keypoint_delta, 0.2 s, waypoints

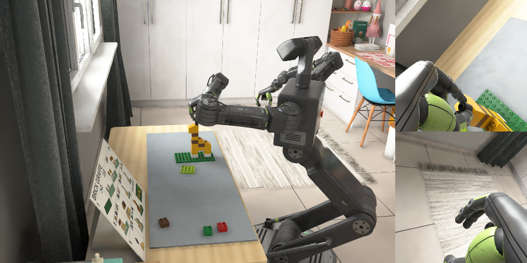R 416 821 2267, -1 100 -2, -80 1 59, 50, tips 15 14 124, 24 79 125, 6 79 126, -10 40 66, -21 39 60. L 5 698 1739, -1 100 0, 99 1 -17, 3, tips 15 -34 123, 16 -60 125, 6 -45 63, -10 -42 56, -22 -42 51. Base. Camera 911, 1 40 92, 100 -1 0

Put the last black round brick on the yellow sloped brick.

R500500501497499500504500495t499500500i500499500m500500500r500500500l500500500 L500504500495499498504499497t503489496i502511496m500500500r500499499l500500500 B500500500
